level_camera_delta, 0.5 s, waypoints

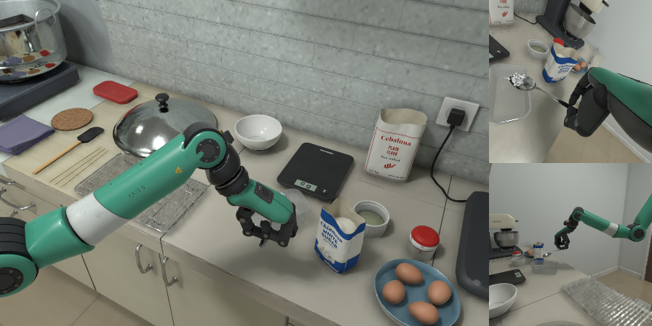R 50 642 539, -3 100 1, 96 4 -27, 0, tips 25 43 133, 28 67 135, 9 55 88. Camera 754, 0 63 78, 100 -1 0

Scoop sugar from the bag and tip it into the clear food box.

R510486508466490509501t501504498i500498499m500500500
